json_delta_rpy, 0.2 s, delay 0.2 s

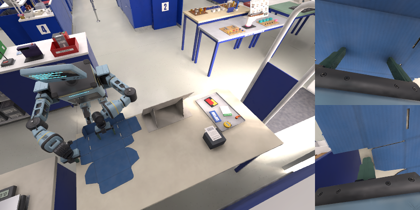R 668 -111 18, -1 0 -100, -8 100 0, 0. L 543 127 16, 19 0 -98, -1 100 0, 109. Base. Camera 1247 353 1065, -62 20 -76, 36 93 -5

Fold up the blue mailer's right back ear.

{"left": {"grip": 1.00}}
